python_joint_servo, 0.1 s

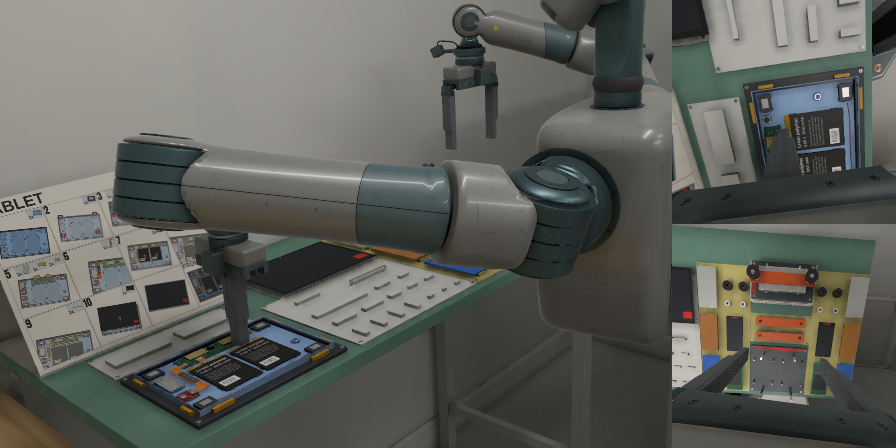R joints 120 72 -98 99 -77 108 44, 512 -511 201, 0 0 -100, -25 -97 0, 128. L joints 107 42 -114 108 -82 75 -37, 582 229 16, 0 0 -100, -99 17 0, 0. Torso joints 605. Base. Camera -238 1055 548, 57 -77 -29, -82 -57 -8
right.servo_j([2.087, 1.252, -1.714, 1.735, -1.351, 1.884, 0.763])
right.gripper.move(0.128)
left.servo_j([1.869, 0.728, -1.987, 1.880, -1.424, 1.304, -0.653])
left.gripper.move(0.000)
torso.move(0.605)
base.move(0.000, 0.000, 0.000)

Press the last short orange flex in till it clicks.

right.servo_j([2.088, 1.250, -1.713, 1.732, -1.350, 1.886, 0.762])
left.servo_j([1.881, 0.727, -1.988, 1.878, -1.408, 1.308, -0.658])
